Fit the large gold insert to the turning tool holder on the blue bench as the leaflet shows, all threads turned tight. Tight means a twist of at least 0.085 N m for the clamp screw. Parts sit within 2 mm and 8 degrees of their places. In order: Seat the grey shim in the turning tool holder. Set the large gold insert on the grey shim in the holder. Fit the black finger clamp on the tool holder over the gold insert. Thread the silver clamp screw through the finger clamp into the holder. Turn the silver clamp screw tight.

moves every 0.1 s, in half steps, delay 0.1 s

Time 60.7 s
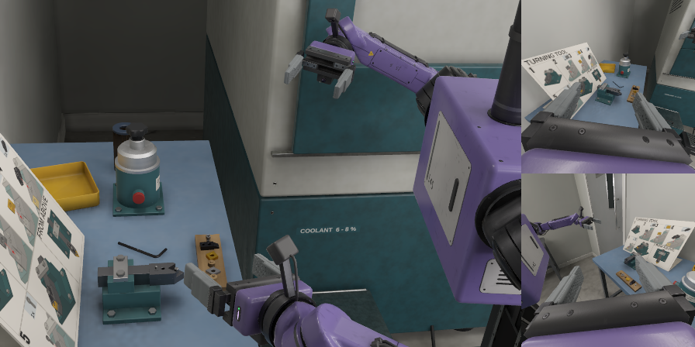C529 R535631574462516409408493538094e632656620 L499641437446518582584518551094e608639367

hold
R500498500
R496494497498500502500
R493484493495498505500e495490507
R486474489492496511500e489482514
R480462485487496516500e487476518
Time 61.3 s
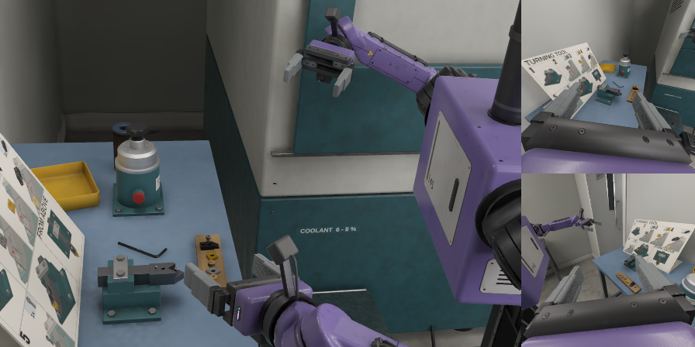C529 R534629573462514409408492537094e632656621 L499641437446518582584518551094e608639367

R471450481483496519500e480466525
R463440478480500523500e473462526
R451434476478502525500e466456531
R439430476473506526500e460454532
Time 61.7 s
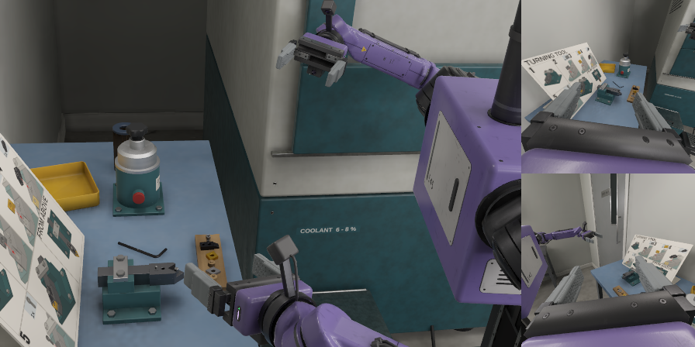C529 R529621570463501407408485537094e629650624 L499641437446518582584518551094e608639367

R423430475472512524500e448446534
R409438477472518522500e440442533
R392450476475526516500e432438531
R377470473480532511500e422440528
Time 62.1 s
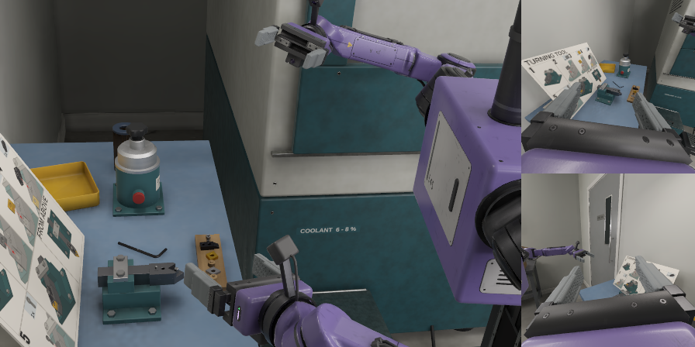C529 R517610566458482411413479545094e621642630 L499641437446518582584518551094e608639367

R363496471486538502500e409446521
R354528464495542493500e400450516
R351566457507544483500e393456509
R357606446521544473500
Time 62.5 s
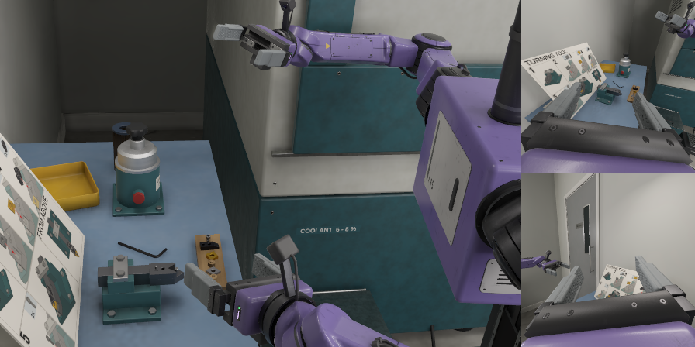C529 R494609561442475423425481563094e606632634 L499641437446518582584518551094e608639367

R373646432535538463500
R400682418546528453500
R430704411557516449500e381484474
R455704419561506449500e388500469
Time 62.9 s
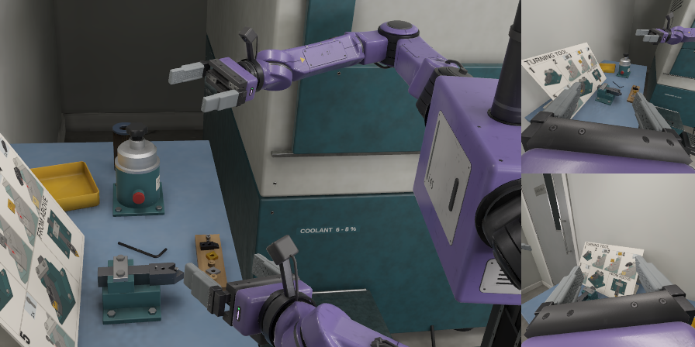C529 R474632549425503434434483573094e587626633 L499641437446518582584518551094e608639367

R475692433562496454500e398510465
R493674446560486459500e411514463
R508656453555476463500e421516461
R522640451549468463500e428516460
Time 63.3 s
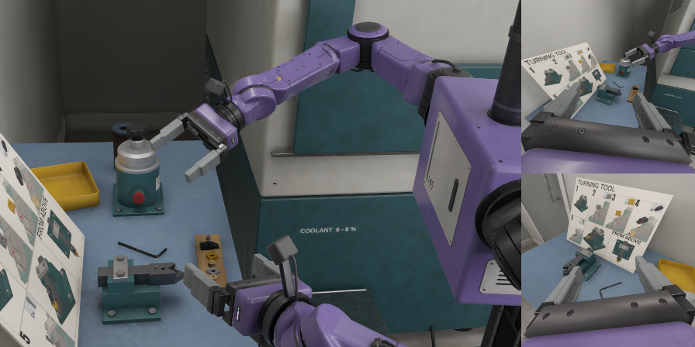C529 R469663539432543440428476565094e570626628 L499641437446518582584518551094e608639367

R537624445540460464500e434522459
R551608439532456465500e438522457
R561592439526452468500e448524461
R565576438517452470500
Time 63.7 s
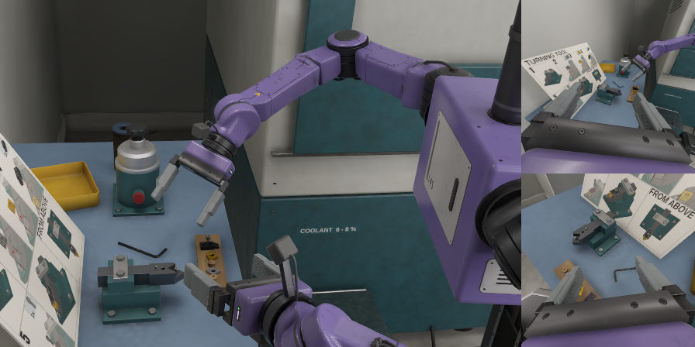C529 R475684529457568441411480542094e558630621 L499641437446518582584518551094e608639367

R564560442511452473500
R562546445504456476500
R557534451501460482500
R552524458498466486500
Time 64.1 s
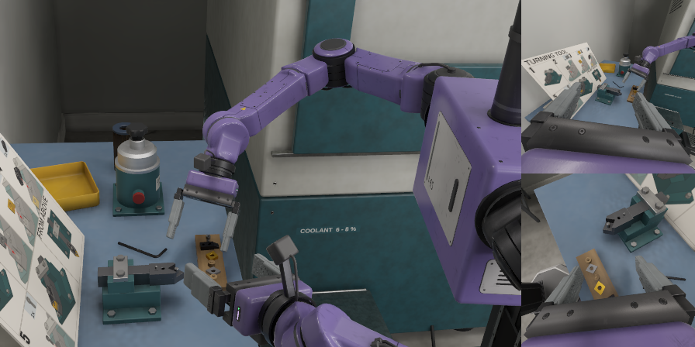C529 R485694520484576437402493516094e551633615 L499641437446518582584518551094e608639367

R542516466498474488500
R530510477497480491500
R519504485497488493500
R509502493
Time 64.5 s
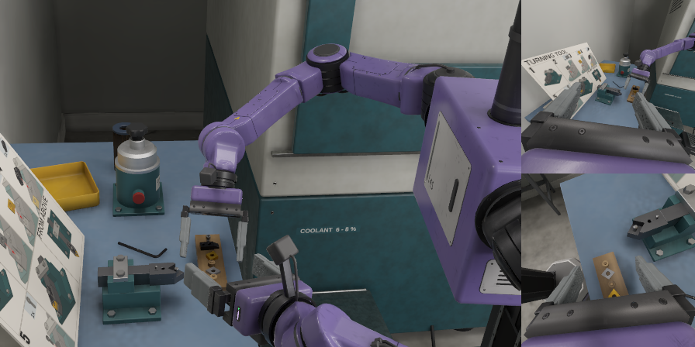C529 R492697514499576435400499501094e547635611 L499641437446518582584518551094e608639367

hold
hold
R500502500500500500460
R500512500500500500460
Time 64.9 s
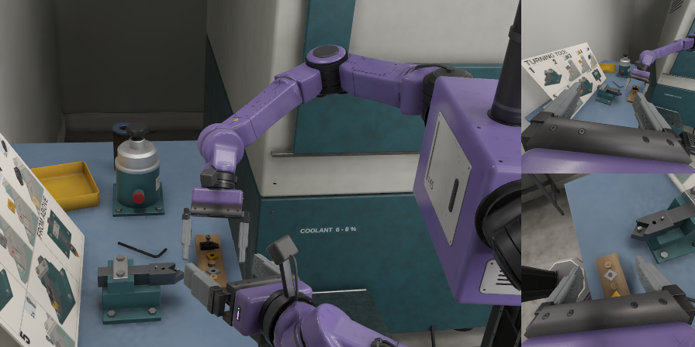C529 R493697514501576434400500499094e547636611 L499641437446518582584518551094e608639367

R500524500500500500460
R500532500500500500476
R500532498
R502522498
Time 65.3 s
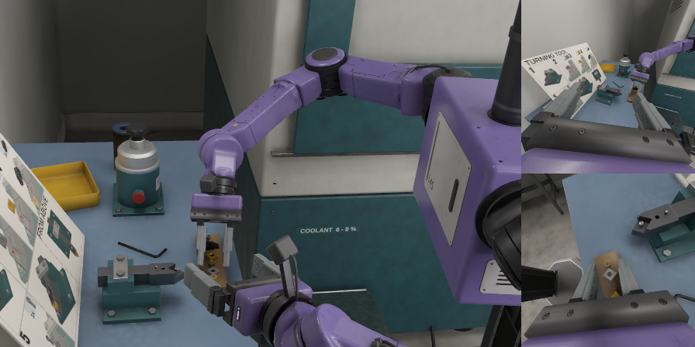C529 R493701514501576434400500499037e547637610 L499641437446518582584518551094e608639367

hold
hold
hold
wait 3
R500500500500500500489
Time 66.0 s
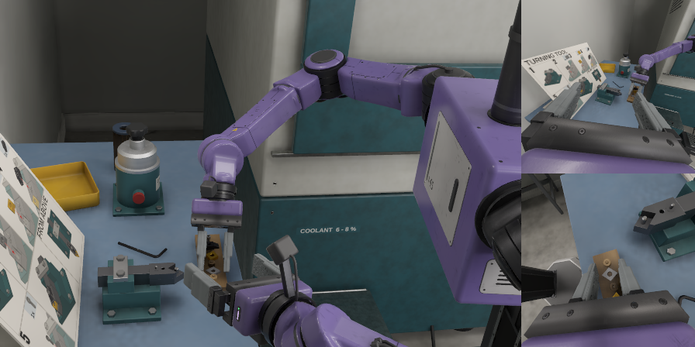C529 R493703514501576434400500499037e547638610 L499641437446518582584518551094e608639367

hold
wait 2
R500492500
R500476500
R496450497500498500500
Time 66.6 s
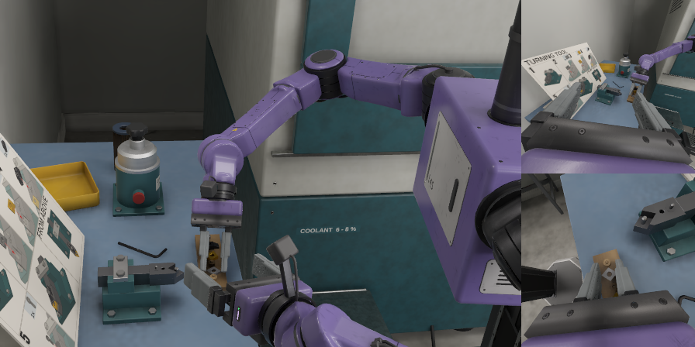C529 R493703514501576434400500499028e547638610 L499641437446518582584518551094e608639367

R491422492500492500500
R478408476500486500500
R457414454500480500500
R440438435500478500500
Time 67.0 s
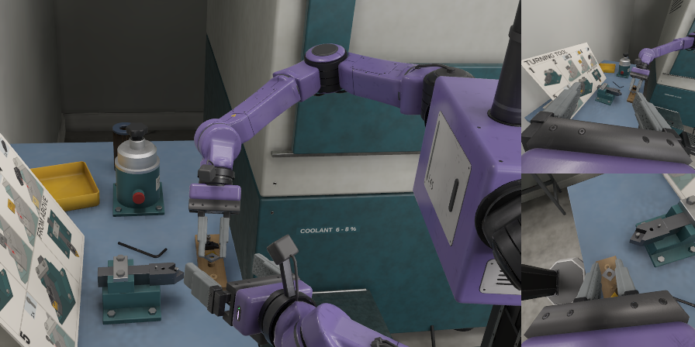C529 R492692513503576435400500496028e545634609 L499641437446518582584518551094e608639367

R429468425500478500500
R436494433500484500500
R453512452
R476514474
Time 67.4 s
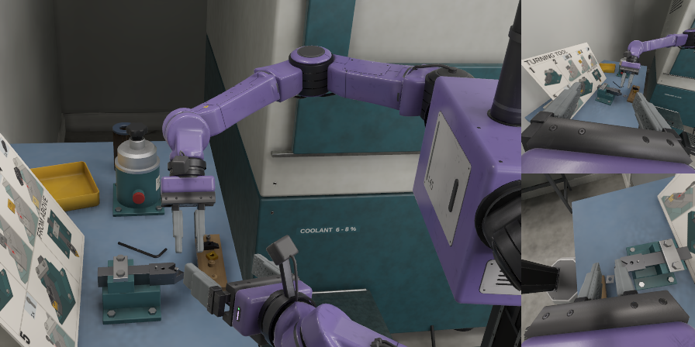C529 R481685502511576436401501484026e535632594 L499641437446518582584518551094e608639367

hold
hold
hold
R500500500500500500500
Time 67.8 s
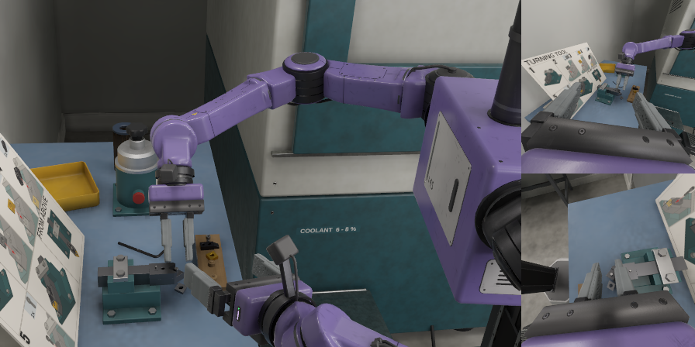C529 R478687498512576436402500482026e533633589 L499641437446518582584518551094e608639367

hold
R501500508500504500500
R503500517500510500500
R505500529500520500500
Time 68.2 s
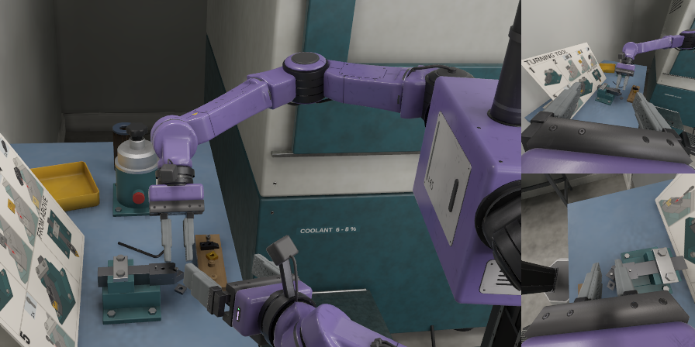C529 R478687499511576435401501483026e533633590 L499641437446518582584518551094e608639367

R508500538498530500500
R509500544498538502500
R509502544498544502500
R507510542498546502500
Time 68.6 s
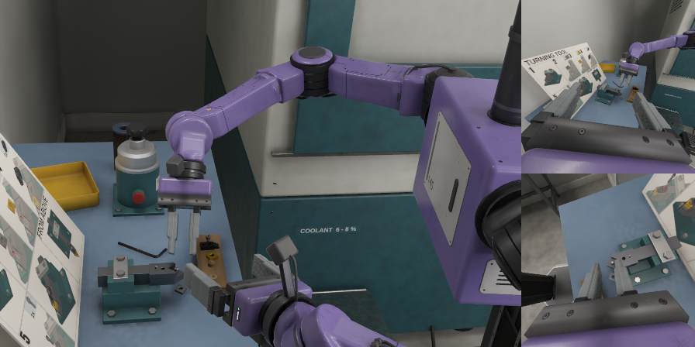C529 R479687505500575434400500501026e537633598 L499641437446518582584518551094e608639367

R506520536496546499500
R504540525496544499500
R502560511496540499500
R496576489498528500500
